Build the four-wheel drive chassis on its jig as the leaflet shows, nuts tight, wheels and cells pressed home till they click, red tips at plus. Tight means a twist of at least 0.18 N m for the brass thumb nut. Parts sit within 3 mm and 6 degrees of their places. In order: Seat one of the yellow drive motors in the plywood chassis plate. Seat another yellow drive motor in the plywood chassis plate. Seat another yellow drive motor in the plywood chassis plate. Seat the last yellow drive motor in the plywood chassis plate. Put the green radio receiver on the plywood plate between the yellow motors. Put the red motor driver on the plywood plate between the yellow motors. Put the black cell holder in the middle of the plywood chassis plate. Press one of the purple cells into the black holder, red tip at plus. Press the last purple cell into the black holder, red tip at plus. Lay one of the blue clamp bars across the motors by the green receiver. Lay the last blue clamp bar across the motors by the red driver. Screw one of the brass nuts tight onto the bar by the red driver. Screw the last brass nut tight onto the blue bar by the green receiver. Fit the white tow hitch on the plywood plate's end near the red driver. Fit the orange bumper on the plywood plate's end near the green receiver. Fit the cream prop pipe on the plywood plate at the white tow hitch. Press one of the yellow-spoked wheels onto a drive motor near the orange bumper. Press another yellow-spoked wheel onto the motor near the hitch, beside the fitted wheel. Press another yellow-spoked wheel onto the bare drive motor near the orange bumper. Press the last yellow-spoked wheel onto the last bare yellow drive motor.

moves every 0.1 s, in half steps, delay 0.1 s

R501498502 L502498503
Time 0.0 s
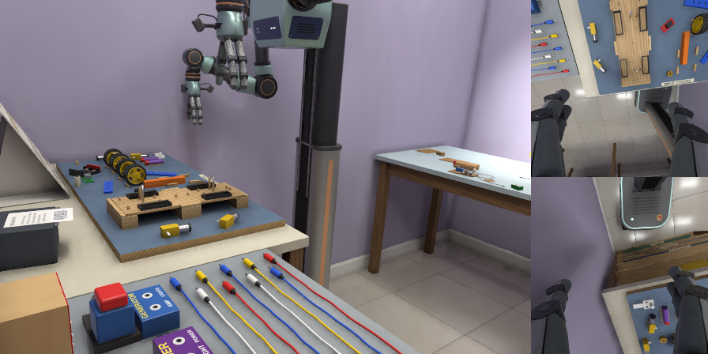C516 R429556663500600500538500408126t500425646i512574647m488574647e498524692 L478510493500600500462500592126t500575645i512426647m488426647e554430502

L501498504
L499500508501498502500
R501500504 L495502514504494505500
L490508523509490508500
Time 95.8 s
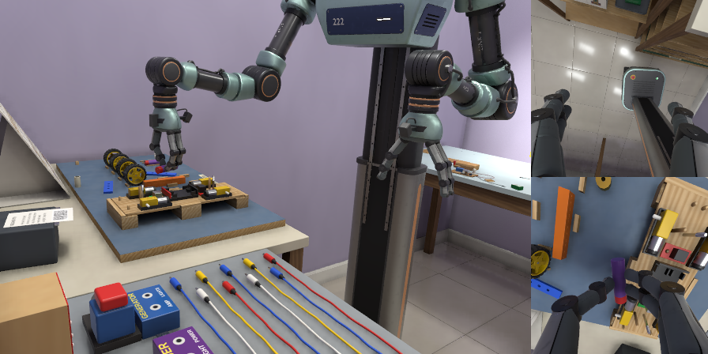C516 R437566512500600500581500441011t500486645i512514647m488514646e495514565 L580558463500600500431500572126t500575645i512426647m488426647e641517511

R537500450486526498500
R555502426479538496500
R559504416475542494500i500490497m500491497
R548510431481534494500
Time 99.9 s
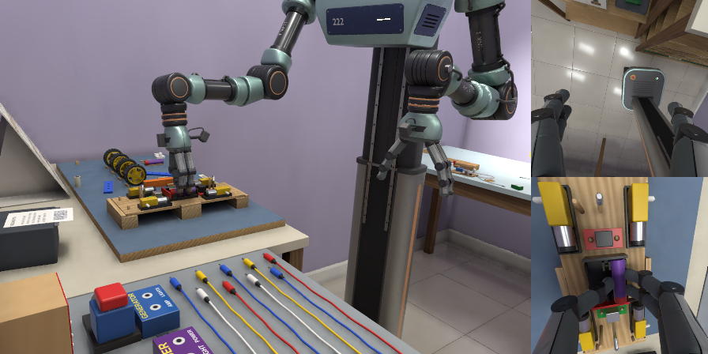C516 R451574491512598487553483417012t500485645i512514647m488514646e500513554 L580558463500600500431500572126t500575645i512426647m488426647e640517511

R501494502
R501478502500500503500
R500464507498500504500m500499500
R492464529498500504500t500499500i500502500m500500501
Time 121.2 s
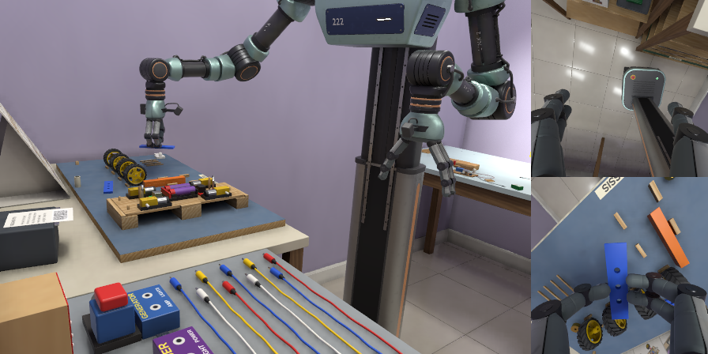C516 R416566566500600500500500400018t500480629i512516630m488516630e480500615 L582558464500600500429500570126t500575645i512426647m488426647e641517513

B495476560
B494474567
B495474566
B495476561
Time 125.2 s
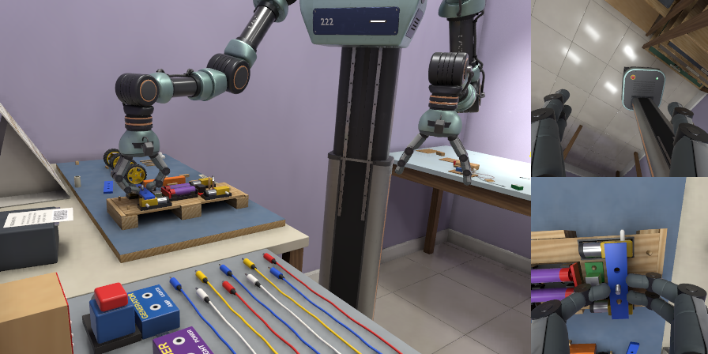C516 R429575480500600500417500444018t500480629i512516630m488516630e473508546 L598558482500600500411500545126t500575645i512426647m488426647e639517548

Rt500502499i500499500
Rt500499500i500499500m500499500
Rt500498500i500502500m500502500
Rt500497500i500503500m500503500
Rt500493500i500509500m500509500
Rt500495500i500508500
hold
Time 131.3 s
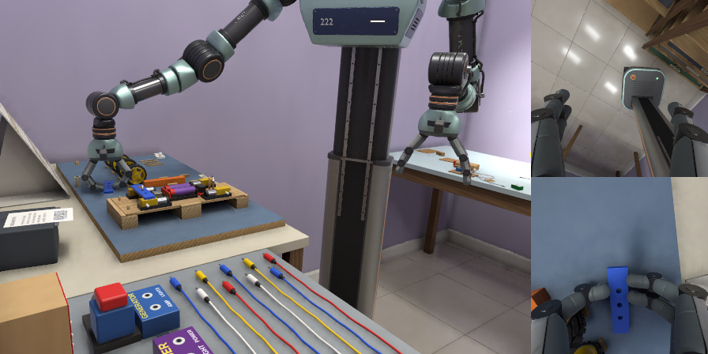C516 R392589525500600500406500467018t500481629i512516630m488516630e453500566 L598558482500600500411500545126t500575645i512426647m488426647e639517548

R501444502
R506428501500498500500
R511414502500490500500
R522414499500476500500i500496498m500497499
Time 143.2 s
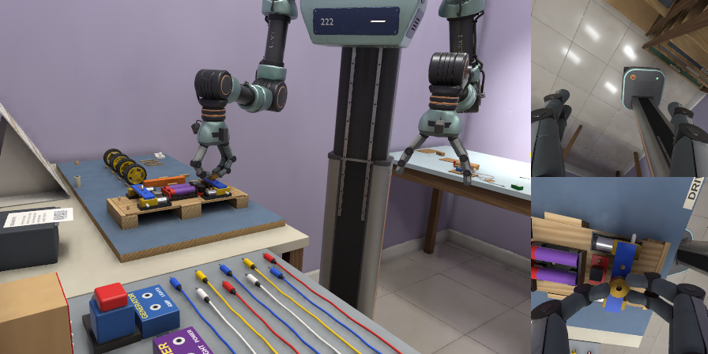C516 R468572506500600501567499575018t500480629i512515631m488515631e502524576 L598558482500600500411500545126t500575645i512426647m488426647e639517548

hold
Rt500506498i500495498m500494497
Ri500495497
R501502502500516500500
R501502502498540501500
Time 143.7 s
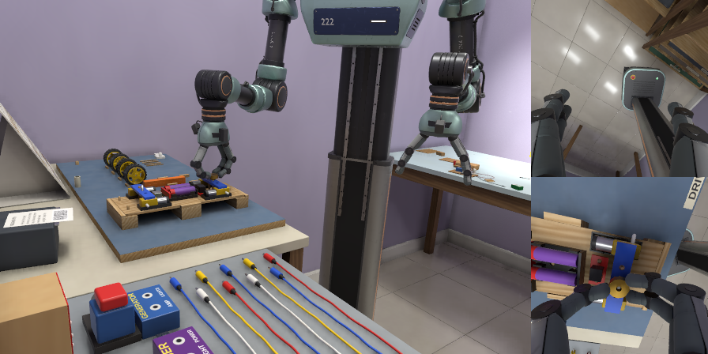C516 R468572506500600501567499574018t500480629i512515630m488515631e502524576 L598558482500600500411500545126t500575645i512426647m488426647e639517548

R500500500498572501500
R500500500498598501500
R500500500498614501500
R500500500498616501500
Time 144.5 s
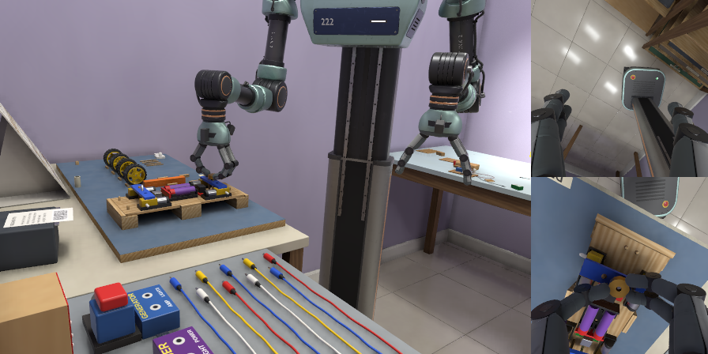C516 R468572506500600501583500444018t500480630i512515630m488515631e502524576 L598558482500600500411500545126t500575645i512426647m488426647e639517548

R499500498500616500500
R497500500500616500500
R497500500500618500500
R497500500498620501500
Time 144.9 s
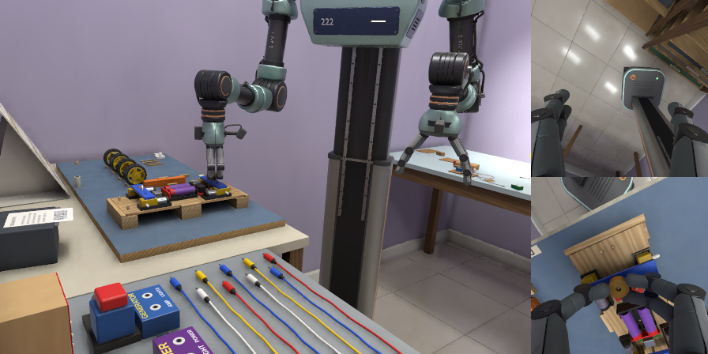C516 R468572506500600500513500401018t500480630i512515630m488515631e502524576 L598558482500600500411500545126t500575645i512426647m488426647e639517548

R497500500498618501500
R498500501500618500500
R498500501500618500500
R498500501500620500500
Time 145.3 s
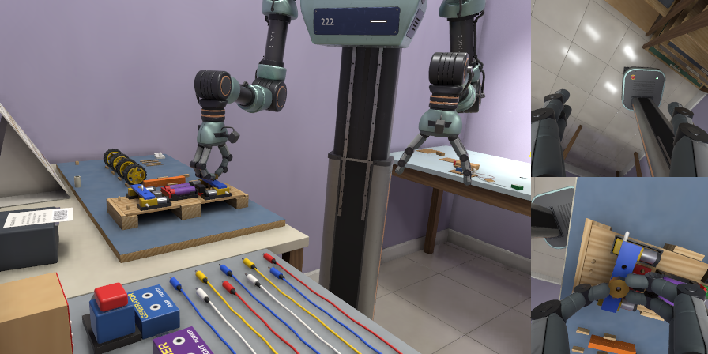C516 R467572506500600500434500425018t500480630i512515630m488515631e502524577 L598558482500600500411500545126t500575645i512426647m488426647e639517548

R498500501500618500500
R498500501500616500500
R498500501500618500500
R498500501500616500500
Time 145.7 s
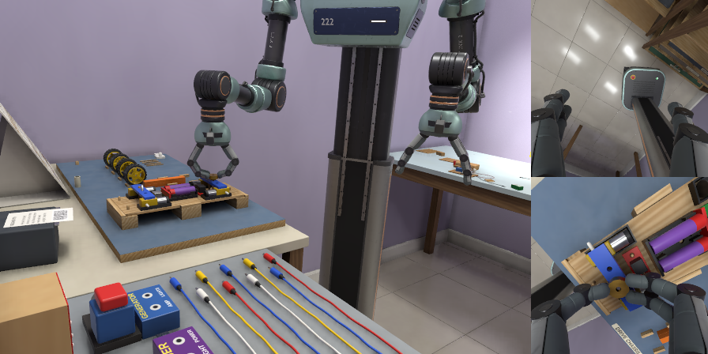C516 R467572506500600500400500502018t500480630i512515630m488515631e501523577 L598558482500600500411500545126t500575645i512426647m488426647e639517548

R500500503498616501500
R500500503498618501500
R501500502500620500500
R501500502502618499500
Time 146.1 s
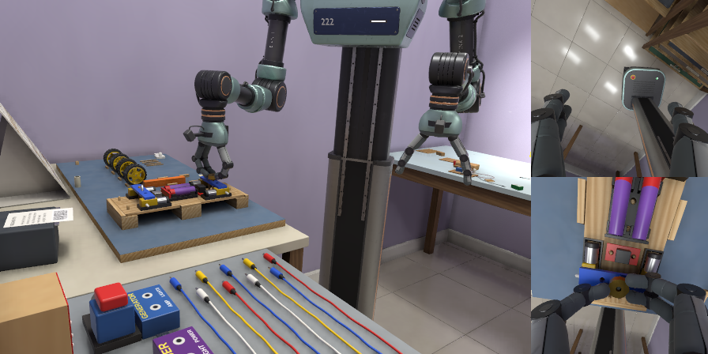C516 R468572506500600499436501577018t500480630i512515630m488515631e502524578 L598558482500600500411500545126t500575645i512426647m488426647e639517548

R500500500500616500500
R500500500500616500500
R501500502500586500500
R500500500500540500500
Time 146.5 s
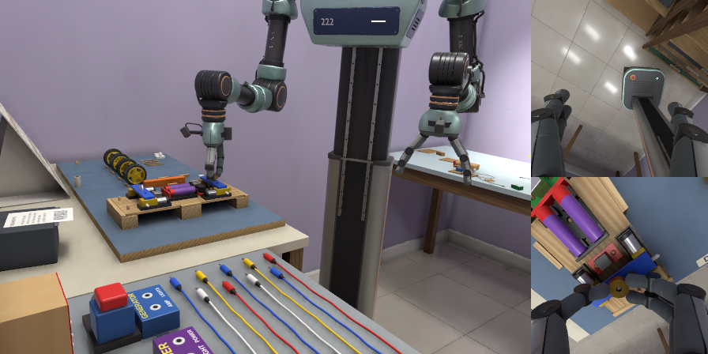C516 R468572506500600500512500599018t500480630i512515630m488515631e502524577 L598558482500600500411500545126t500575645i512426647m488426647e639517548

Rt500505498i500496499
hold
hold
R498500501500496500500t500502499i500498499m500497499
R498500501500492500500t500499500i500501500m500501500
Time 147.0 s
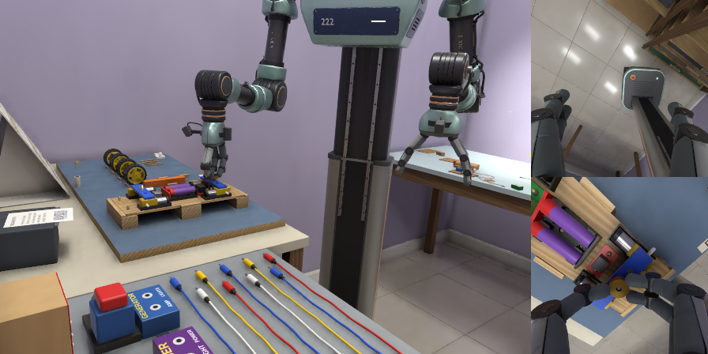C516 R468572506500600500521500598018t500480630i512515630m488515631e502524577 L598558482500600500411500545126t500575645i512426647m488426647e639517548

R500500503500474500500t500498500i500502500m500502500
R501500502500450500500t500497500i500503500m500503500
R501500502500422500500t500497500i500503500m500503500
R501498502500400500500
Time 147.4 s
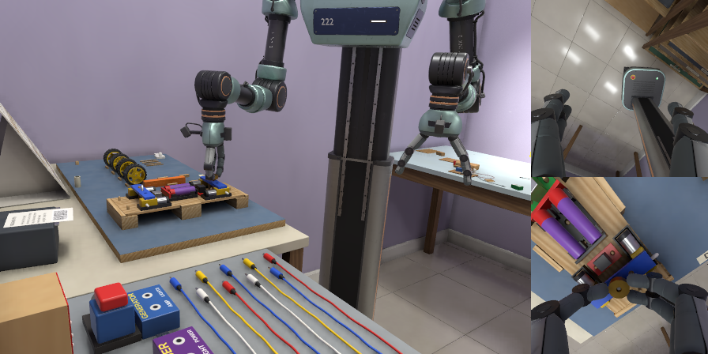C516 R468573506500600500502500600022t500478630i512517630m488517631e502524577 L598558482500600500411500545126t500575645i512426647m488426647e639517548

R503498500500388500500t500501500i500502500m500503500
R502498499500384500500i500502500m500502499
R502498499499382498500
R501498502499384498500
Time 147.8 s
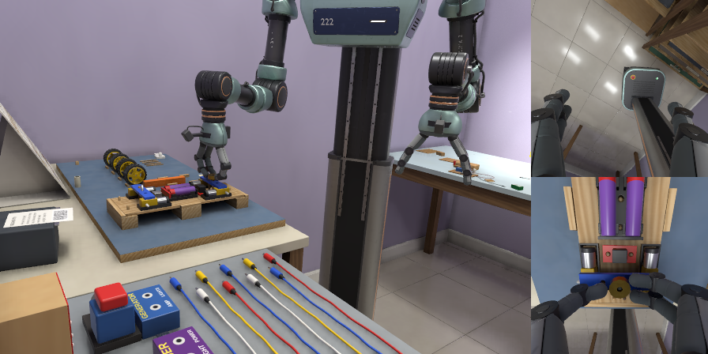C516 R468573506500600500431500573025t500477630i512520631m488520631e502524577 L598558482500600500411500545126t500575645i512426647m488426647e639517548

R500500503500384500500
R500500503500380500500
R501498502500382500500
R502498503500384500500
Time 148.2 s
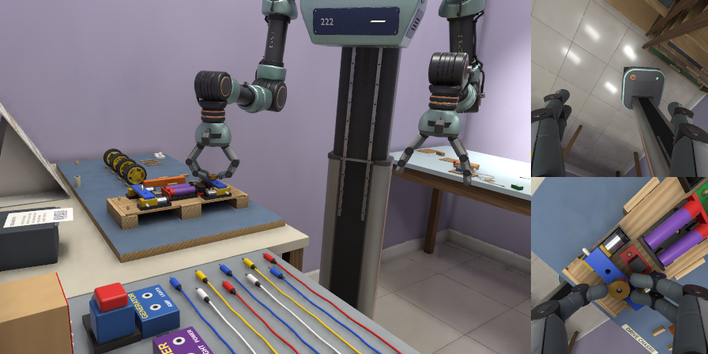C516 R468573506500600500400500496025t500478630i512520631m488520630e502524577 L598558482500600500411500545126t500575645i512426647m488426647e639517548

R501498504500384500500
R500498503500382500500
R500498503500382500500
R500500503500382500500
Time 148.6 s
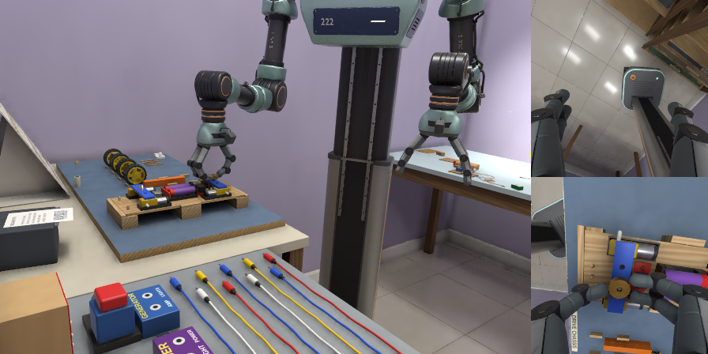C516 R468573506500600500437500423025t500478630i512520631m488520630e502524577 L598558482500600500411500545126t500575645i512426647m488426647e639517548

R500500503500382500500
R500498500500384500500
R500498500500384500500
R501498502500384500500
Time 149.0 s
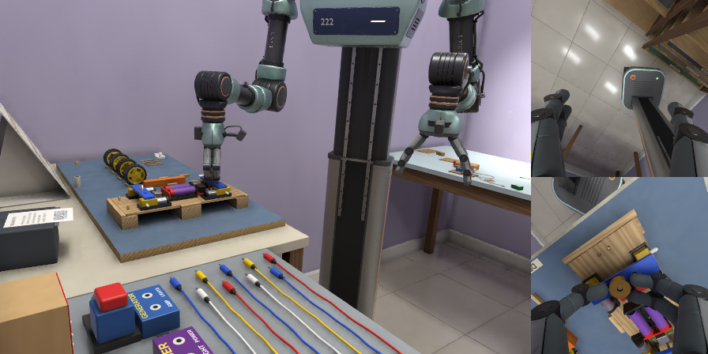C516 R467573506500600500517500402025t500478630i512520631m488520630e502524577 L598558482500600500411500545126t500575645i512426647m488426647e639517548

R500500503500382500500
R500498503500382500500
R500498500500384500500
R500498500500384500500
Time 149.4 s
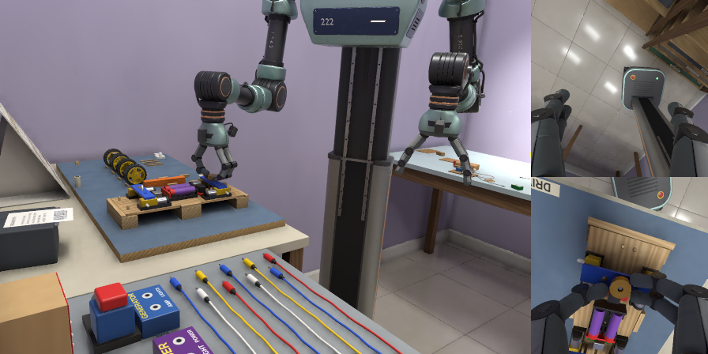C516 R467573506500600500586500448025t500478630i512520631m488520630e502524577 L598558482500600500411500545126t500575645i512426647m488426647e639517548

R500498500500384500500
R501498502500384500500
R501500502500384500500
R501500502500384500500
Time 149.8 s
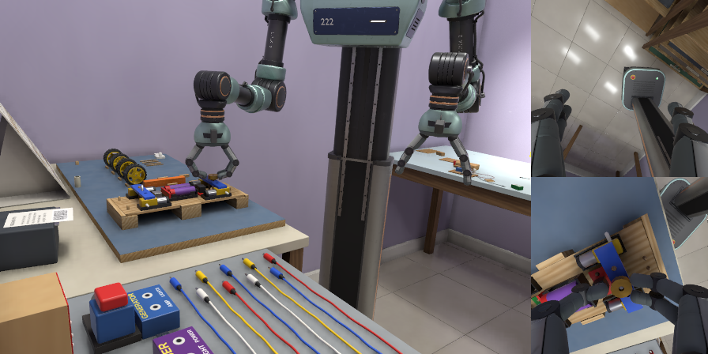C516 R467573506500600500595500530025t500478630i512520631m488520630e501523577 L598558482500600500411500545126t500575645i512426647m488426647e639517548

R501498502500418500500
R501498502500462500500
hold
hold
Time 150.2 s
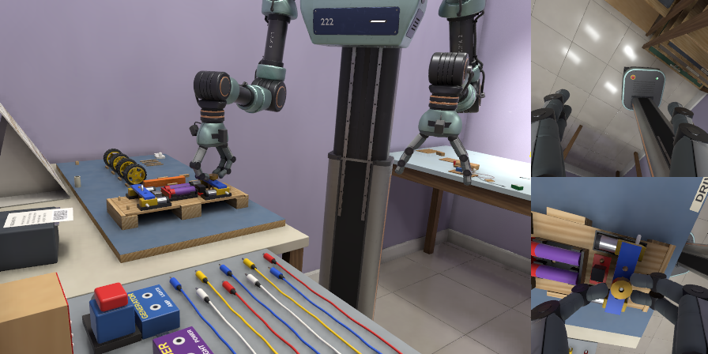C516 R467573506500600500562500578025t500478630i512520631m488520630e501523577 L598558482500600500411500545126t500575645i512426647m488426647e639517548

hold
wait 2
R501500504
hold
hold
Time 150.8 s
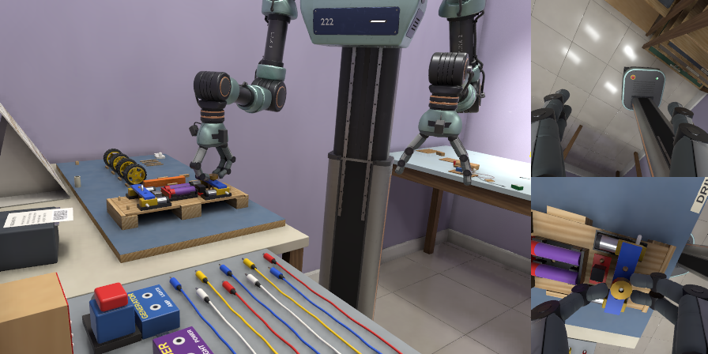C516 R467573506500600500562500578025t500478630i512520631m488520630e501523577 L598558482500600500411500545126t500575645i512426647m488426647e639517548

hold
Rt500506500i500495500m500495500
R501498502500502500500
R501498502500508500500i500495500m500495500
R501498502500516500500t500498500i500495500m500501500
R501498502500540500500t500503497i500497498m500496498
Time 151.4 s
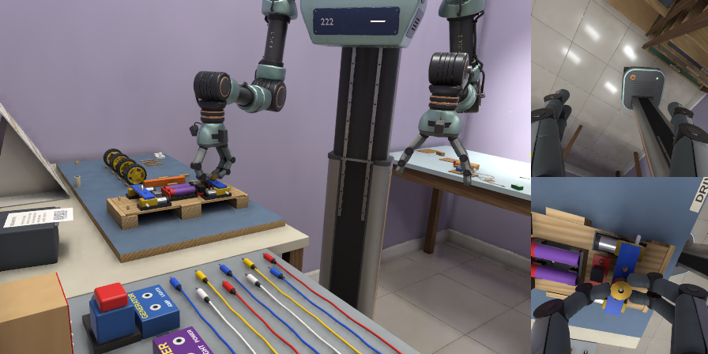C516 R467573506500600500564500577018t500482630i512517631m488518631e501523577 L598558482500600500411500545126t500575645i512426647m488426647e639517548

R501498502498566501500t500508495i500495497m500493497
R500498500498590501500m500492496
R500498500500604500500
R501498502500612500500t500508496i500494497m500492497
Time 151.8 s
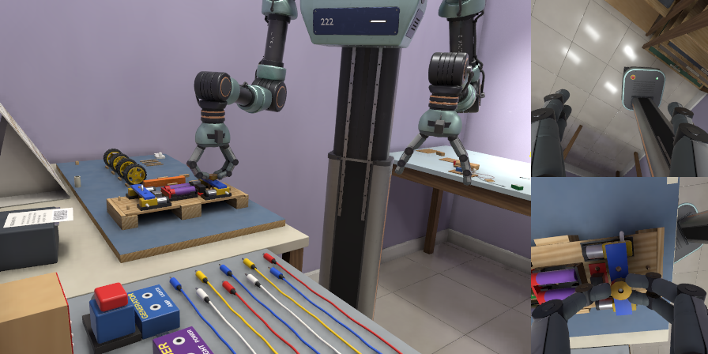C516 R467573506500600500591500542017t500482629i512515630m488517630e502524577 L598558482500600500411500545126t500575645i512426647m488426647e639517548

R501498502500618500500t500509495i500492496m500491496
R500498500500616500500t500510495
R500496500500618500500t500511494i500491496m500490496
R500496500500616500500
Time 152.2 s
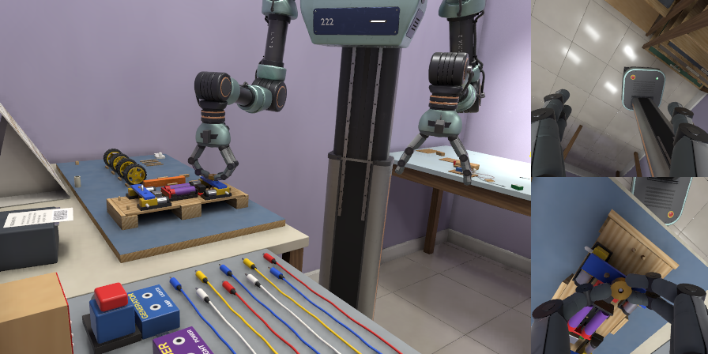C516 R467573506500600500592500461016t500482629i512515630m488516630e502524577 L598558482500600500411500545126t500575645i512426647m488426647e639517548

R500498500500614500500
R500498500500616500500
R500496500500616500500
R500496500500618500500
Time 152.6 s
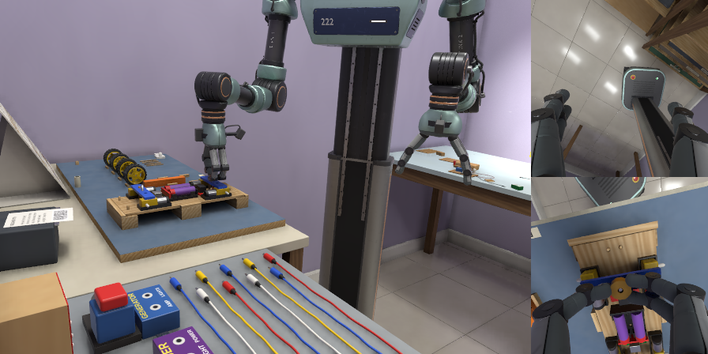C516 R468573506500600500533500406016t500483629i512515630m488516630e502524577 L598558482500600500411500545126t500575645i512426647m488426647e639517548

R498498501500616500500
R498498501500614500500
R500496500500618500500
R499496498500618500500
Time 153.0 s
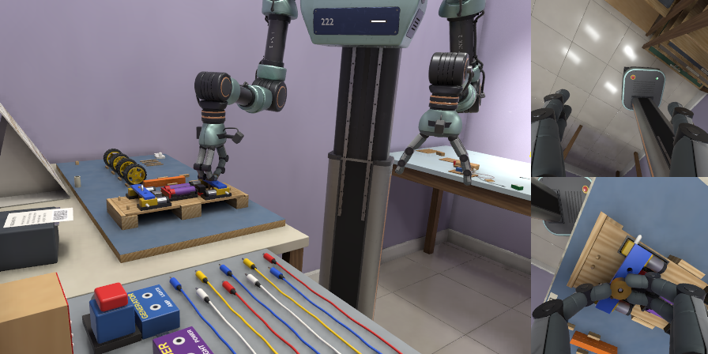C516 R468573506501600500452500412016t500482629i512515630m488516630e502524577 L598558482500600500411500545126t500575645i512426647m488426647e639517548

R497496500500618500500
R498498501500616500500
R498498501501614502500
R498496501501616502500
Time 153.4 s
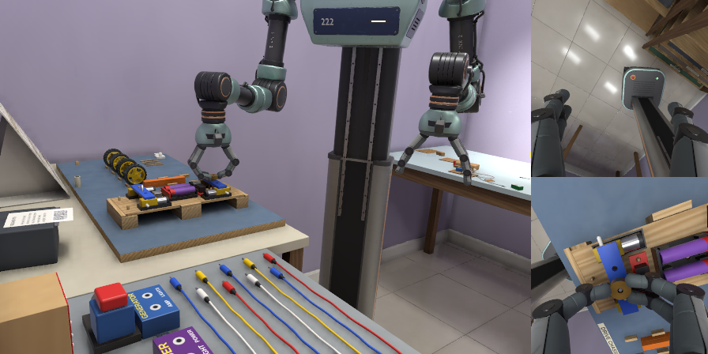C516 R468573506501600500402501479016t500482629i512515630m488516631e502524577 L598558482500600500411500545126t500575645i512426647m488426647e639517548

R498496501498616501500
R498496501498616501500
R498498501500616500500
R498496501500618500500
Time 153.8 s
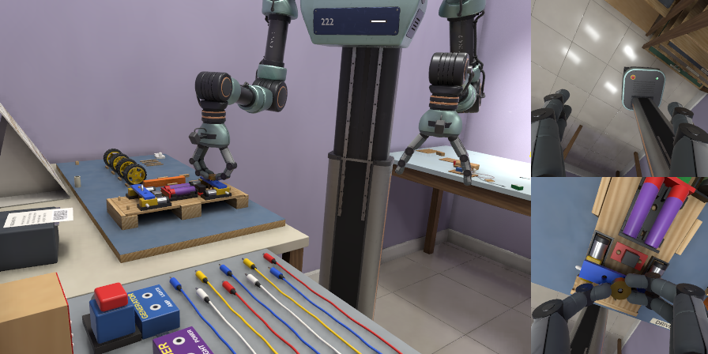C516 R468573506500600500419500558016t500482629i512515630m488516631e502524577 L598558482500600500411500545126t500575645i512426647m488426647e639517548

R498496501500616500500
R498498501500616500500
R500498500500606500500
R501496502498570501500
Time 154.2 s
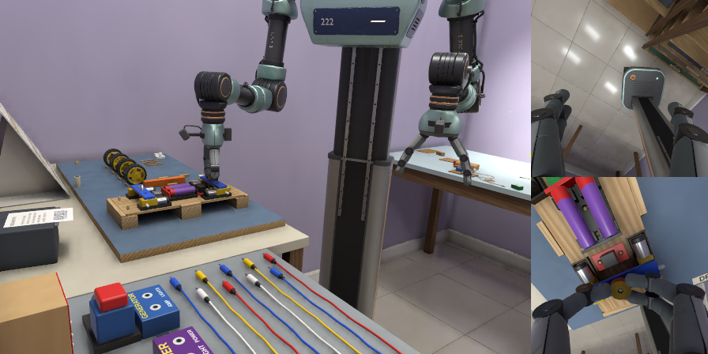C516 R467573506500600500490500600016t500482629i512515630m488516631e502524577 L598558482500600500411500545126t500575645i512426647m488426647e639517548

hold
hold
hold
hold
hold
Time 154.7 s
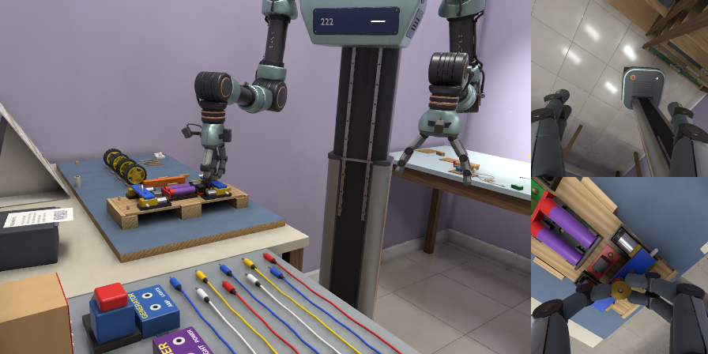C516 R467573506500600500521500598016t500482629i512515630m488516631e502524577 L598558482500600500411500545126t500575645i512426647m488426647e639517548

R501494502
hold
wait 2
R501496502500496500500t500505498i500496498m500495498
R501496502500490500500t500500499i500499500m500499500
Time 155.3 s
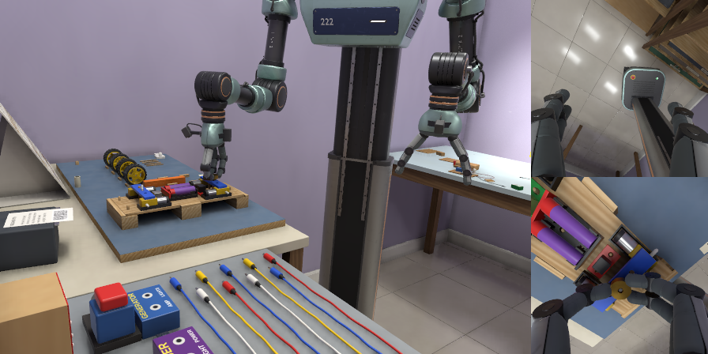C516 R467573506500600500520500598016t500482629i512515630m488516631e502524577 L598558482500600500411500545126t500575645i512426647m488426647e639517548

R501496502500468500500t500499500i500501500m500501500
R501496502500442500500t500497499i500502499m500503499
R501498502500416500500t500497499i500503499m500504499
R501498502500396500500
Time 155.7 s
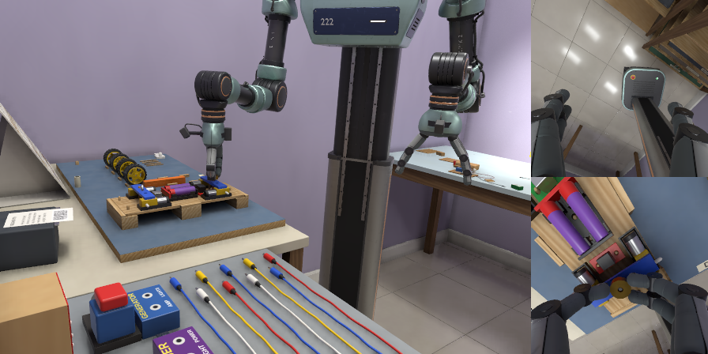C516 R468573506500600500490500599021t500480629i512517631m488518631e502524577 L598558482500600500411500545126t500575645i512426647m488426647e639517548

R501500502500386500500t500499500i500502500
R502498503500384500500i500502500
R502498503500384500500
R502498503500384500500
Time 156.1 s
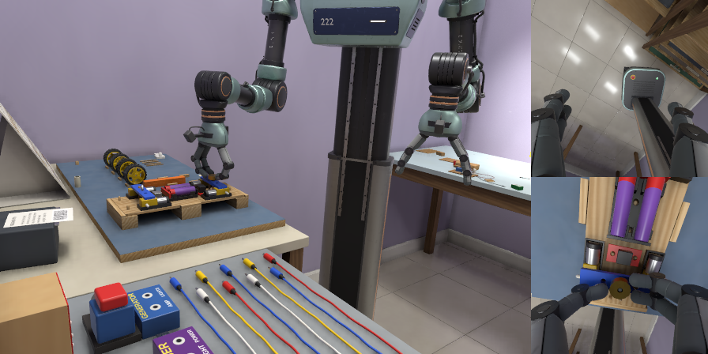C516 R468573506500600500420500560025t500478629i512520631m488521631e502524577 L598558482500600500411500545126t500575645i512426647m488426647e639517548

R502500503500384500500
R501500502500384500500
R500498503500382500500
R500498503500382500500
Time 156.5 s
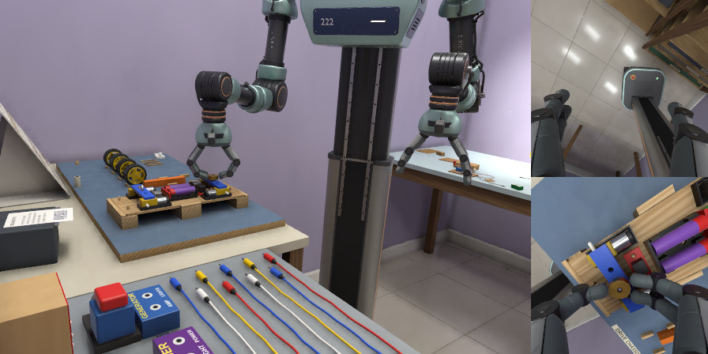C516 R468573506500600500402500479025t500478629i512520631m488521631e502524577 L598558482500600500411500545126t500575645i512426647m488426647e639517548

R500498503500384500500
R500498503500384500500
R500498503500384500500
R500498503500384500500
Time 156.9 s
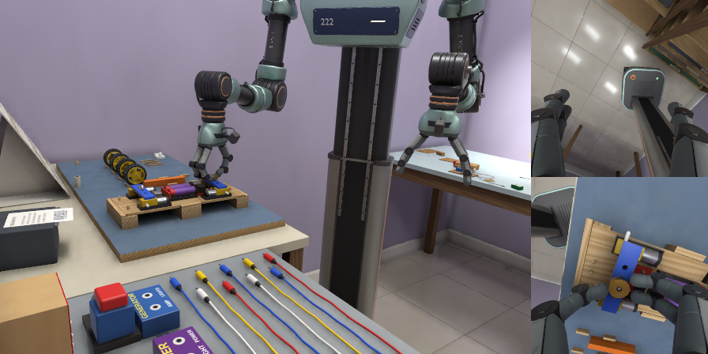C516 R468573506500600500451500413025t500478629i512520631m488521631e502524577 L598558482500600500411500545126t500575645i512426647m488426647e639517548

R500498503500384500500
R501498502500386500500
R500498500500382500500
R500498500500382500500
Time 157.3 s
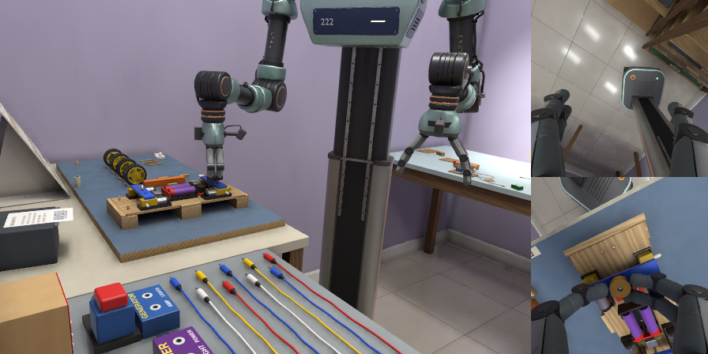C516 R468573506500600500532500405025t500478629i512520631m488521631e502524577 L598558482500600500411500545126t500575645i512426647m488426647e639517548

R498498501500382500500
R500498503500384500500
R501498502500382500500
R501500502500380500500
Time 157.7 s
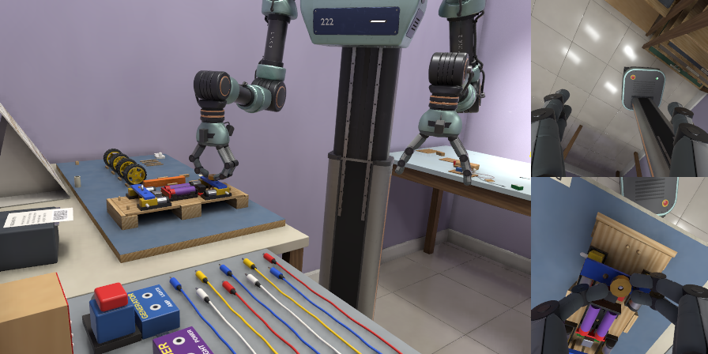C516 R467573506500600500593500463025t500478629i512520631m488521631e501523577 L598558482500600500411500545126t500575645i512426647m488426647e639517548

R501500502500384500500
R500498500500384500500
R500498500498382501500
R503498500498392501500
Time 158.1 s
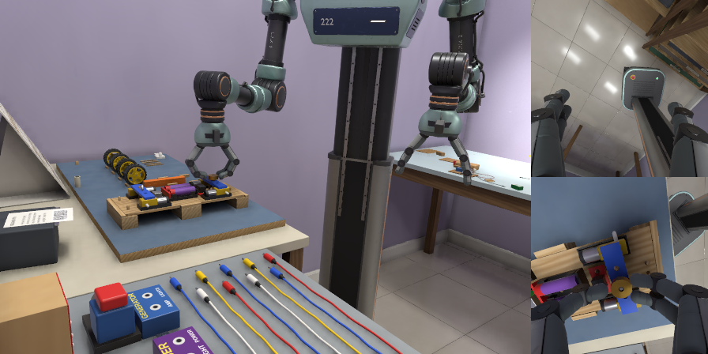C516 R467573506500600500589500546025t500478629i512520631m488521631e501523577 L598558482500600500411500545126t500575645i512426647m488426647e639517548

R502498503500432500500
hold
R501498502500496500500
hold
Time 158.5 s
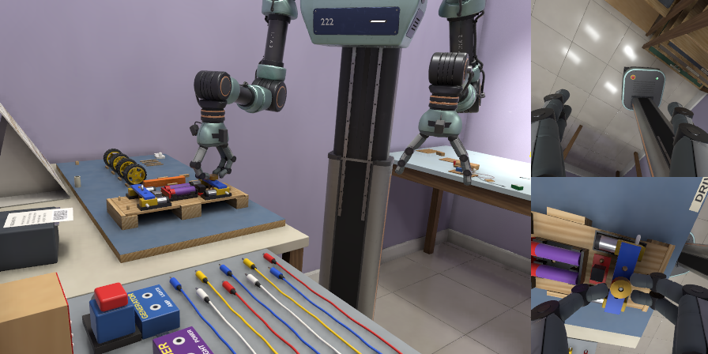C516 R467573506500600500563500578025t500478629i512520631m488521631e502524577 L598558482500600500411500545126t500575645i512426647m488426647e639517548

hold
hold
hold
R501500502
hold
R500500503
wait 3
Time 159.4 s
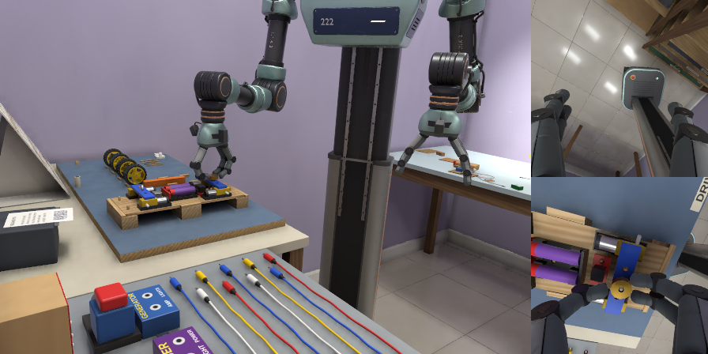C516 R467573506500600500563500577025t500478629i512520631m488521631e502524577 L598558482500600500411500545126t500575645i512426647m488426647e639517548

Rt500506500i500495500m500495500
R501498502500502500500
R501498502500508500500i500495500m500495500
R501498502500516500500t500499500i500499500m500499500
R501500502500538500500t500503498i500497498m500496498
